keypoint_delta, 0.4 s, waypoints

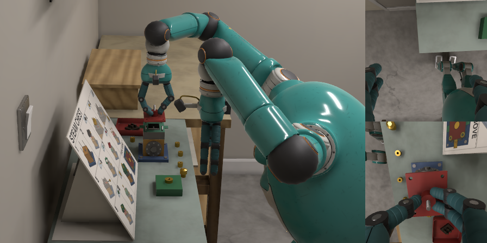R -55 639 1718, 0 100 0, -100 0 -7, 12, tips 0 -14 144, 12 14 146, -12 16 146. L 84 572 1263, 0 100 1, 4 -1 100, 126, tips 0 75 145, 12 -74 147, -12 -74 147. Camera 792, 2 36 93, 100 -4 0

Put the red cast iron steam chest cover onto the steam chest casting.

R495506528491500501515501503t500513494i500489496m500490497 L500500500500501499500499499
